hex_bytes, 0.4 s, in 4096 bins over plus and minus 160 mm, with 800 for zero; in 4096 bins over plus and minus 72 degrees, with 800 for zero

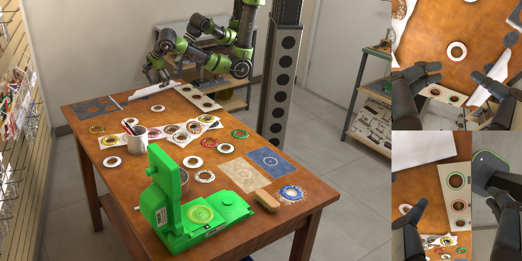R -34 703 1706, 1 100 1, 86 -1 51, 112, tips 0 -65 146, 12 64 147, -12 64 147. L -169 704 1514, 1 100 0, -81 1 58, 48, tips 0 33 129, 12 -32 131, -12 -32 131. Base. Camera 827, 1 53 85, 100 -1 0

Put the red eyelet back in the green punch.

8028009858008008001C08008008008008008008008008008008049808008008009EC800800800800800800800800800800800800
